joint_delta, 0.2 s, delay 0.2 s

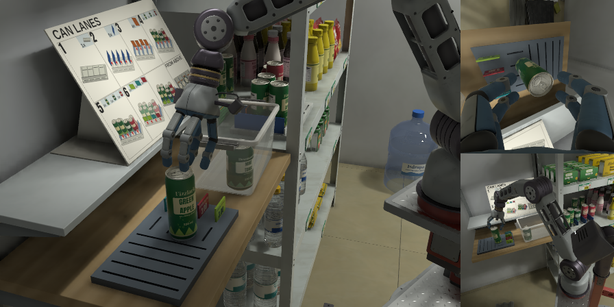R joints 31 26 87 22 53 -65, 899 -276 178, 39 11 -91, 84 37 40, 65, tips 18 -41 146, 18 41 147, -18 41 146, -18 -41 146. Torso joints 351. Base. Camera 1387 407 600, -59 -68 -44, -75 66 -1

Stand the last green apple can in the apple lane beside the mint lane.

R482428656605280765501t500500500i500500500m500500500r500500500 B500500500
